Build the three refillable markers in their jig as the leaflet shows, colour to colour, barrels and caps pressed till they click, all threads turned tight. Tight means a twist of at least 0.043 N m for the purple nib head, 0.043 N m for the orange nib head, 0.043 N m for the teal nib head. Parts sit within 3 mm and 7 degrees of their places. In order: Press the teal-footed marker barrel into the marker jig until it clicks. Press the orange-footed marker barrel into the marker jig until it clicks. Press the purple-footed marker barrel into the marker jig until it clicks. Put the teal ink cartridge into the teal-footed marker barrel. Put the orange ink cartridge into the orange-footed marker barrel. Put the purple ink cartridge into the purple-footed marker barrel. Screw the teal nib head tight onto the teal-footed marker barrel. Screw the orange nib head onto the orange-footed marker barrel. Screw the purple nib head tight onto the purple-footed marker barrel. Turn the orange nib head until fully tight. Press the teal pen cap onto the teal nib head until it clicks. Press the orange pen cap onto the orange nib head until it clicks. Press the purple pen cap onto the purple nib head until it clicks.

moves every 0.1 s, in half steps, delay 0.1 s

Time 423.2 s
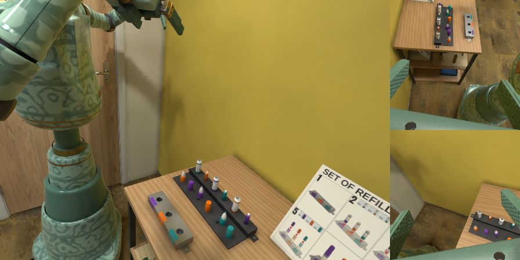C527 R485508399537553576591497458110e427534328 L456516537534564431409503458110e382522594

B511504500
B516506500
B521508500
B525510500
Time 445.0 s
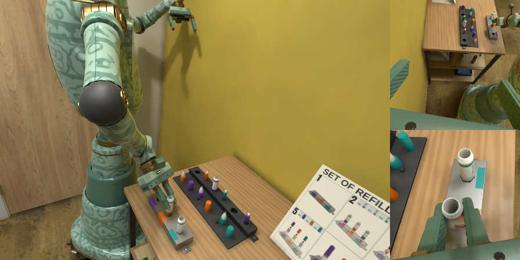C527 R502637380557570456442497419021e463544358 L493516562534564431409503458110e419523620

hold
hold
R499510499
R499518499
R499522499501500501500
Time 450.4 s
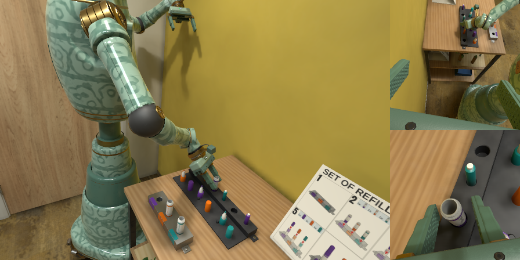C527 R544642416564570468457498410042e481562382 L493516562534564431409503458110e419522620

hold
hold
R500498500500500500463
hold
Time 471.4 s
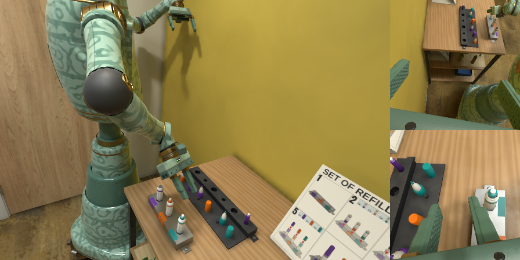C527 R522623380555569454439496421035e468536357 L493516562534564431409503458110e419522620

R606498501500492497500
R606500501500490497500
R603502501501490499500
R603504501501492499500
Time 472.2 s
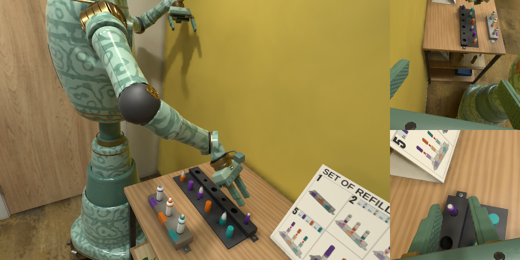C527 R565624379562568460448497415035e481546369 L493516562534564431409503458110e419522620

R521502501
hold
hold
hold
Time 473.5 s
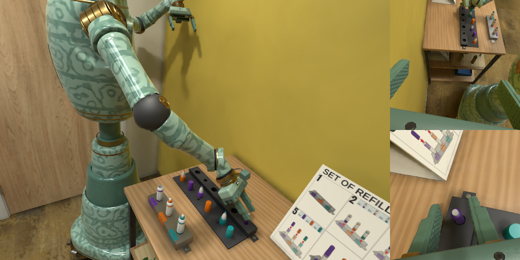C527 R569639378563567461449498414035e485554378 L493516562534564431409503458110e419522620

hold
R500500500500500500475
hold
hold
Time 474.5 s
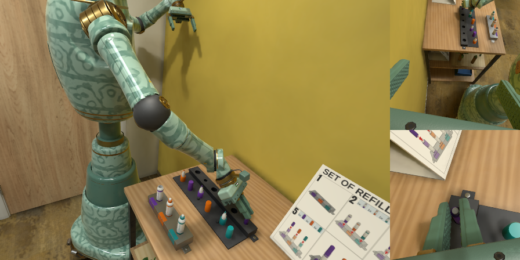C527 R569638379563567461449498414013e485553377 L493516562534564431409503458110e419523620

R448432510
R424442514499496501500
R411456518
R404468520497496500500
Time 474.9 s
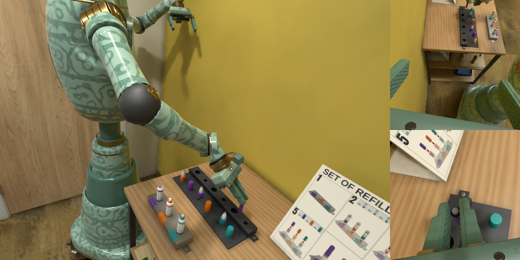C527 R559624381563567462451497413013e479544366 L493516562534564431409503458110e419522620

R401474520
R400480521500498500500
R398484520500498500500
R397488521499498501500
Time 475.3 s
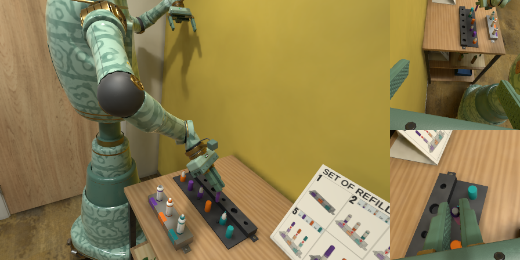C527 R536618386564567463453497412013e469536357 L493516562534564431409503458110e419523620

R397490521499498501500
R397494521499498501500
R397496521500496500500
R395500520
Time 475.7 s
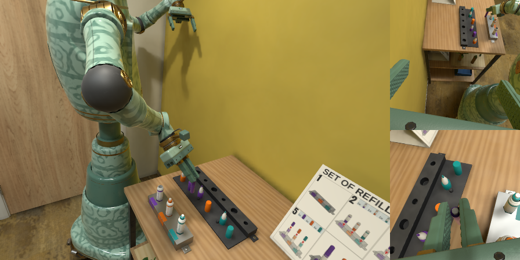C527 R514615391565567464455496411013e464534355 L493516562534564431409503458110e419522620

R400502518497498500500
R415504517497498500500
R435506514
R463504509
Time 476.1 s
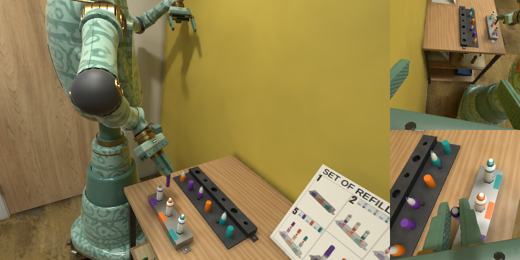C527 R495615395566567465457496410013e460538355 L493516562534564431409503458110e419522620

R486502503
hold
hold
hold
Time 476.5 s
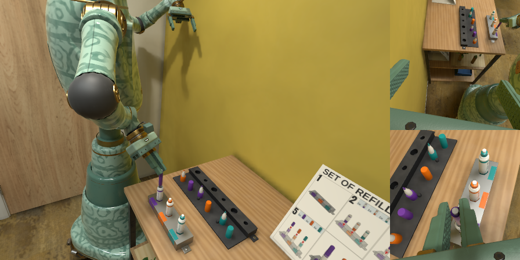C527 R492616396566567465457496410013e460539355 L493516562534564431409503458110e419522620

R501504501500500503500
R501510504499500504500
R501516504e508512508
R501522501
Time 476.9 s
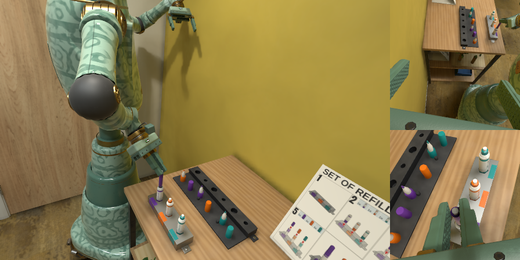C527 R492617396564568465457495410013e460539355 L493516562534564431409503458110e419522620

R500530500
R497536500
R497538500
R500538500
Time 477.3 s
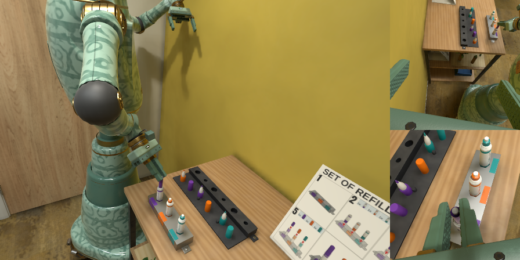C527 R492625396565568465457495410013e461544358 L493516562534564431409503458110e419522620

R500532500
R500522500
R499514499
R499508499
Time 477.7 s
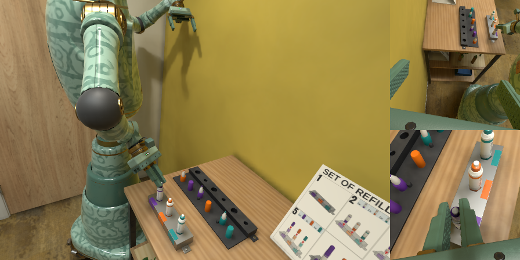C527 R492630396565568465457495410013e460547359 L493516562534564431409503458110e419522620

R500504500
hold
hold
R500500500500500500522
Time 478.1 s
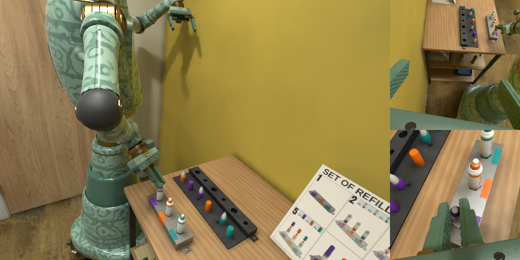C527 R492631396565568465457495410013e460548359 L493516562534564431409503458110e419522620

hold
hold
hold
R510492499503498506500
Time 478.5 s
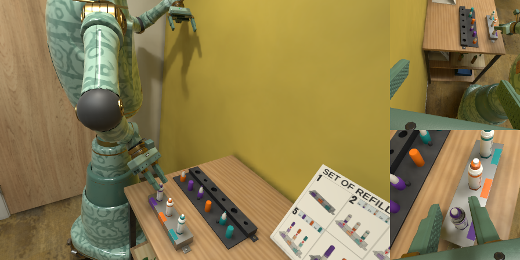C527 R492631396565568465457495410035e460548360 L493516562534564431409503458110e419522620

R528482494507496513500
R551480489511494520500
R572488484516492527500
R586496482517492531500
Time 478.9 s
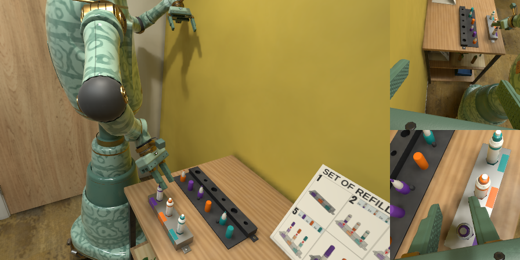C527 R502628394556578472461495408035e465537356 L493516562534564431409503458110e419522620

R590502480517492531500
R589506482517492531500
R589508482516492533500
R588510483516490533500
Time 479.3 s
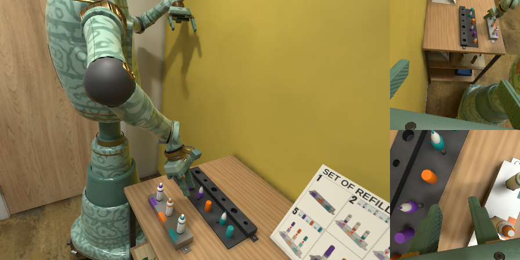C527 R521630389536592484466497406035e469530356 L493516562534564431409503458110e419522620

R588514483516490533500
R585518480514492531500
R585520480513492533500
R575520482513492530500
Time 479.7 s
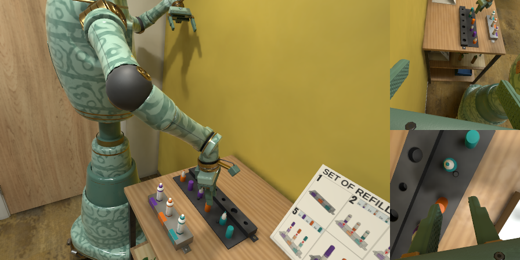C527 R539634384514599495472499404035e479536363 L493516562534564431409503458110e419522620

R559520486510492524500
R537514491506496517500
hold
R500502497
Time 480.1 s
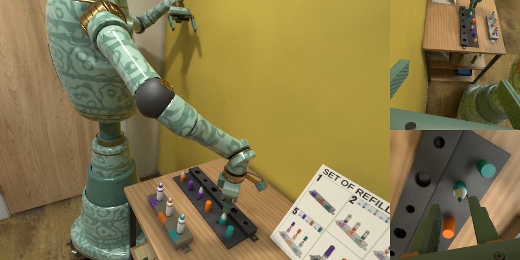C527 R548637382500600501475501403035e488543372 L493516562534564431409503458110e419522620

R497500497
hold
hold
R497522494499500501500
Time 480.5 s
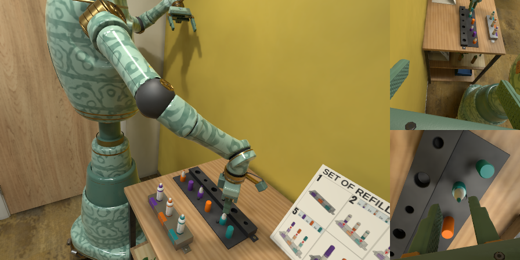C527 R548637382501600500475500403035e488543372 L493516562534564431409503458110e419522620

R493544490496500504500
R493556493
R497554497
R500544500499500499500
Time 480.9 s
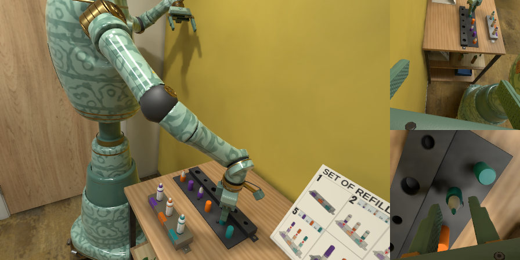C527 R547647381499600498475498403035e490549379 L493516562534564431409503458110e419522620

R500532500
R499518499
hold
hold
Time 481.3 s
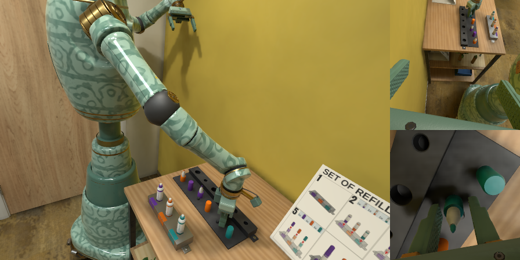C527 R547651381499600498475498403035e490552382 L493516562534564431409503458110e419522620

R500498500500500500485
hold
hold
hold
hold
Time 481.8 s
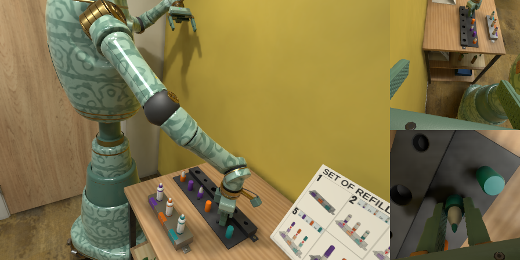C527 R547651381499600498475498403023e490552382 L493516562534564431409503458110e419522620

hold
R496474499500494500500
R490448496500486500500
R475430486500478500500
R456426479500472500500e463434424
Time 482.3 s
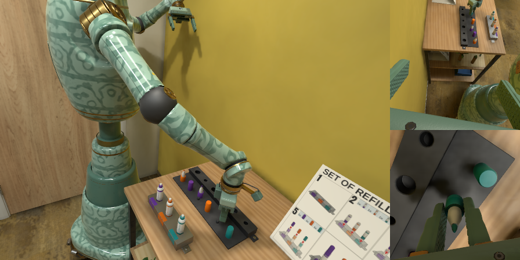C527 R546645380500600498481497402023e489549377 L493516562534564431409503458110e419522620

R441430472500468500500
R431440468500468500500
R424450463500468500500
R419458462500468500500
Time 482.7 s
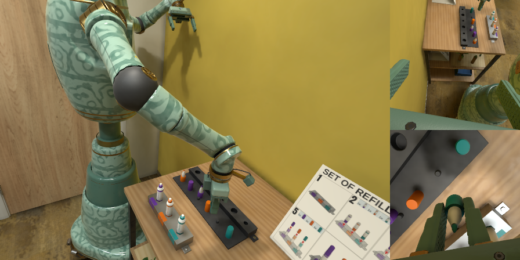C527 R531630373501600497507497400023e476531359 L493516562534564431409503458110e419523620

R417468462499468501500
R418478463499468501500
R431490468500472500500
R446498475501480501500
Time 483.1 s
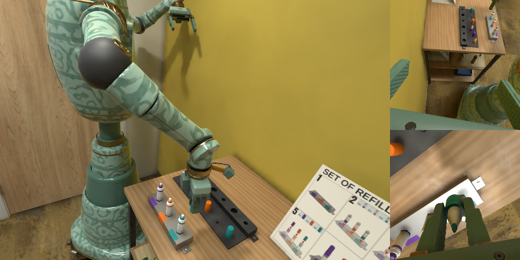C527 R515625366501600497529497404023e465519352 L493516562534564431409503458110e419523620

R470502484501490501500
hold
hold
hold
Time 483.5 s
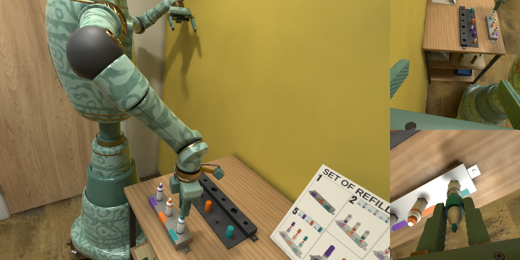C527 R511625364501600498533498406023e464517351 L493516562534564431409503458110e419523620

R497502503500494503500
R497504503500488503500
R499506501500492503500
R499508501
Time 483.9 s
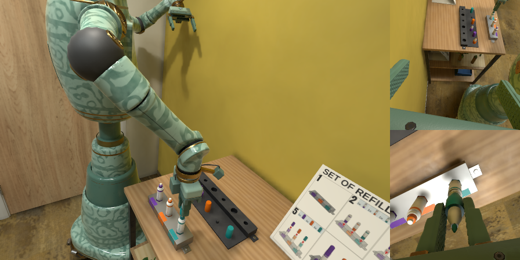C527 R511626365499600498538498407023e464518351 L493516562534564431409503458110e419523620

R497514500
R499518499
R500516500
R500512500500502500500
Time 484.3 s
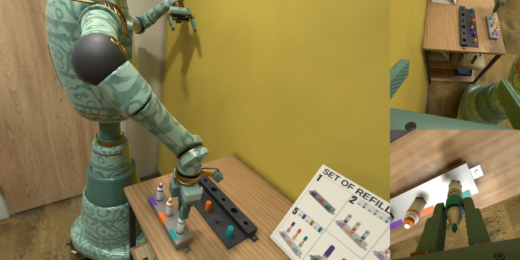C527 R510629365499600498538499407023e465520352 L493516562534564431409503458110e419523620

R500508500500516500500
R500506500500532500500
R499504501500538500500
R497504500500540500500
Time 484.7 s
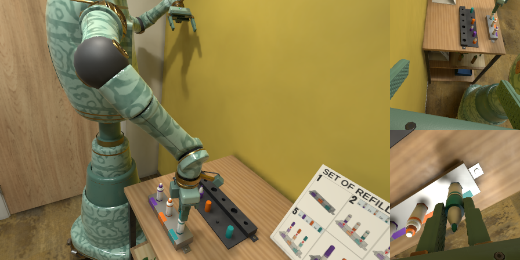C527 R511631364498600498523498403023e466521352 L493516562534564431409503458110e419523620

R499506501500540500500
R500506500500546500500
R500504500500568500500
R500500500500594500500
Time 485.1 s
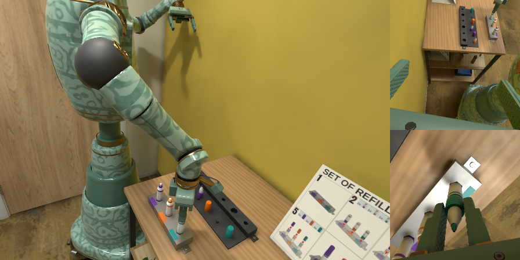C527 R510631364498600498483497402023e466522352 L493516562534564431409503458110e419523620

R500500503500608500500
R500500503500610500500
R500500503501610499500
R501500501501612499500
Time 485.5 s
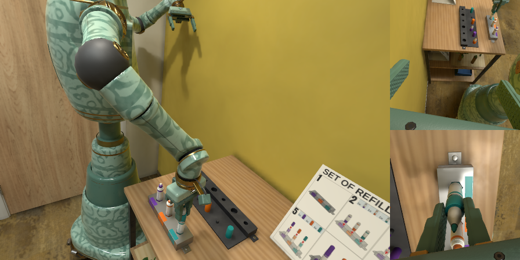C527 R510631365498600497424497435023e466522352 L493516562534564431409503458110e419523620

R501500501500612500500
R501500501500610500500
R501500501501610499500
R500500500501610499500
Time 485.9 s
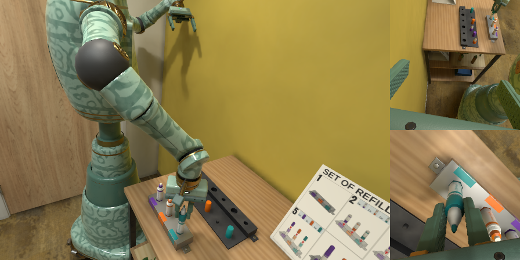C527 R511632365498600498402498520023e466522353 L493516562534564431409503458110e419523620

R500500500500612500500
R500500500500612500500
R500500500500610500500
R500500500500610500500
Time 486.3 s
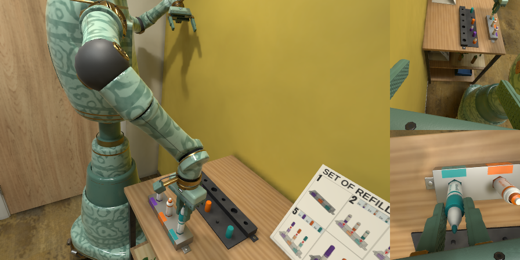C527 R511632365498600498439501579023e466522353 L493516562534564431409503458110e419523620

R500500500500612500500
R500500500501612499500
R500500500501610499500
R500500500501610499500
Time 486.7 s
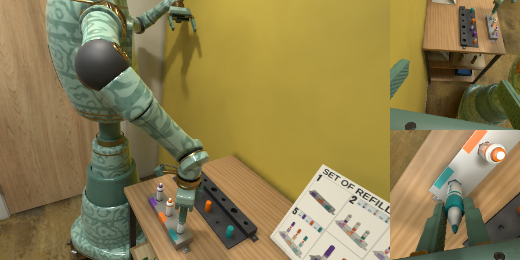C527 R511632364499600498525502597023e466522352 L493516562534564431409503458110e419523620

R500500500501612501500
R499500501503612500500
R499500501501610499500
R499500501501610499500
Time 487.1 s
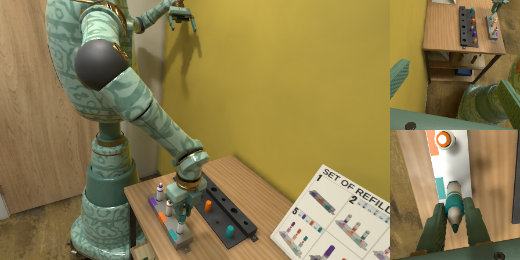C527 R511632364498600498582503557023e466522352 L493516562534564431409503458110e419523620

R499500501501610499500
R501500501501612499500
R501500501500610500500
R501500501500604500500
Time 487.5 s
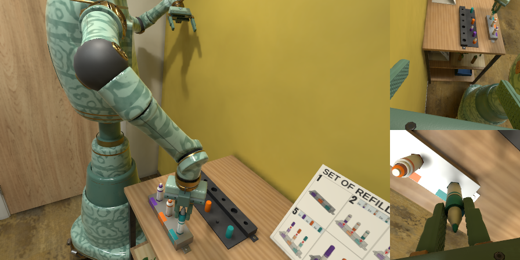C527 R510632364498600498596501471023e466523352 L493516562534564431409503458110e419523620

R500500500499566499500
R500500500500526497500
hold
R500500500500500500500
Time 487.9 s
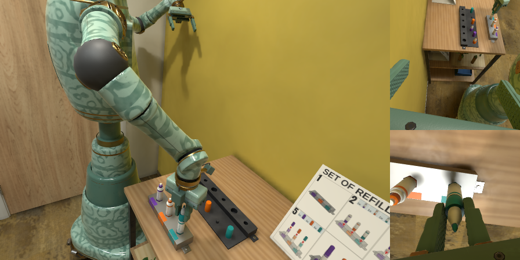C527 R510632364499600498583500444023e466522352 L493516562534564431409503458110e419523620

hold
hold
R500500500500500500510
R500500500500500500507
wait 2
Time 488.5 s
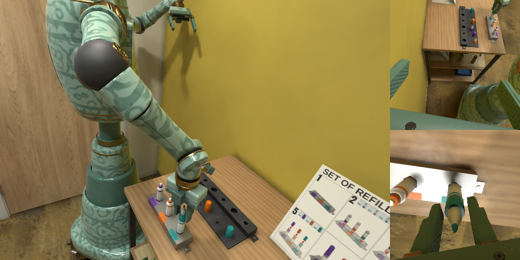C527 R511632364499600498583500444030e466522352 L493516562534564431409503458110e419523620

R500500500500492500500
R500500500500454500500
R500500500500414500500
R499498499500394500500
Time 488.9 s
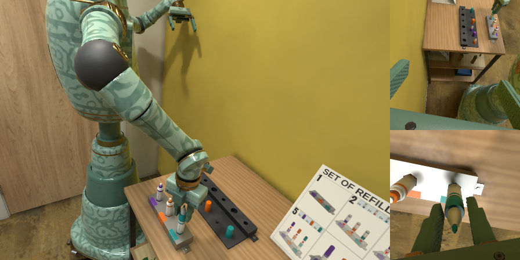C527 R511632364499600498593500464030e466523352 L493516562534564431409503458110e419523620

R499498499500388500500
R500500500500388500500
R500500500500388500500
R500500500500388500500
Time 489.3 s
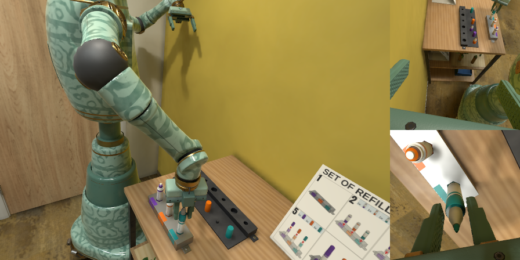C527 R511632364499600498591502542030e465523352 L493516562534564431409503458110e419523620

R499498501500388500500
R499500501500388500500
R500500500500388500500
R500500500499388501500
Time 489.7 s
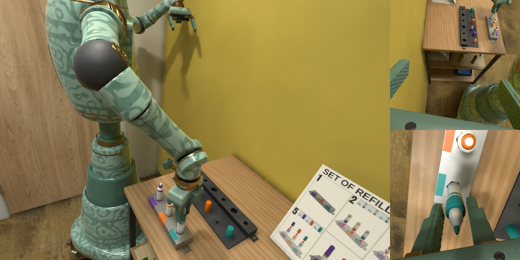C527 R510632365499600498531502595030e465523352 L493516562534564431409503458110e419523620

R500498500499388501500
R499498499500388500500
R499500499500390500500
R500500500500390500500
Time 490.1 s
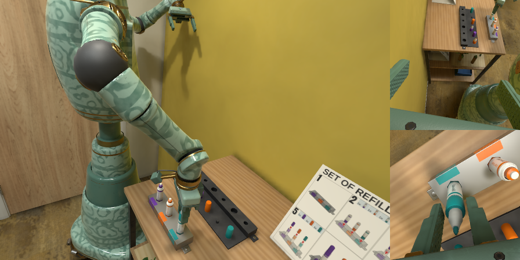C527 R511632364498600498461501592030e465523352 L493516562534564431409503458110e419523620

R500500500500388500500
R500500500500388500500
R500500500500388500500
R499498501500388500500
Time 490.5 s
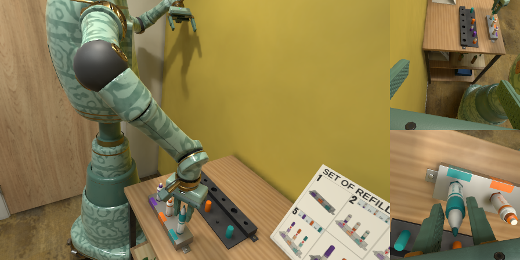C527 R511632364498600498403499526030e465523352 L493516562534564431409503458110e419523620

R499498501500388500500
R499500499500388500500
R500500500500388500500
R500500500500390500500
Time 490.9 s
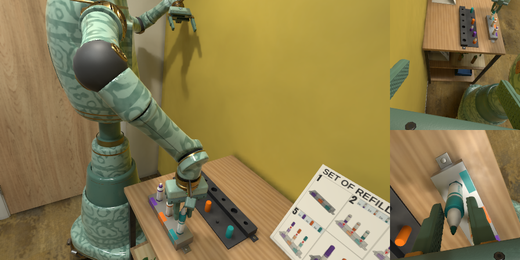C527 R510632364498600498415497447030e465523352 L493516562534564431409503458110e419523620

R500498500500388500500
R500498500500388500500
R500500500500388500500
R500500500500388500500
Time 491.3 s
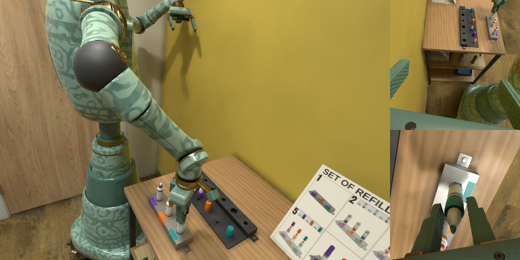C527 R511632365498600498480497402030e465523352 L493516562534564431409503458110e419523620

R499500499500396500500
R499500499500434500500
R500500500500474500500
hold
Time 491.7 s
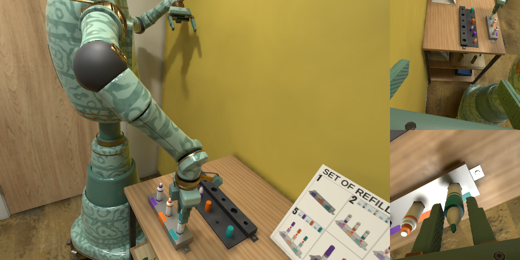C527 R510632364498600497538498407030e465523352 L493516562534564431409503458110e419523620

R500498500500500500497
R500498500500502500496
R500498500500502500497
hold
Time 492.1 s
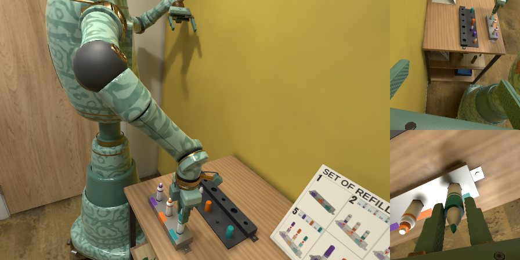C527 R511632364498600497539498408026e465523352 L493516562534564431409503458110e419523620

R500500500501500499497
hold
R500500500500506500500
R500500500500544500500
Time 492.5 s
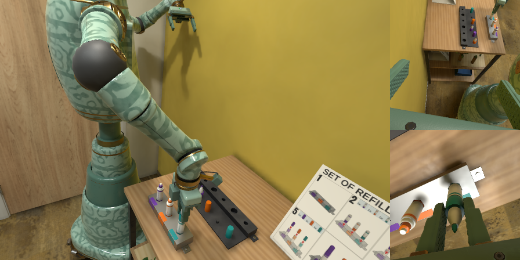C527 R511632364499600498539499408023e465523352 L493516562534564431409503458110e419523620

R500500500500586500500
R500500500500608500500
R500500500500612500500
R500500500500614500500
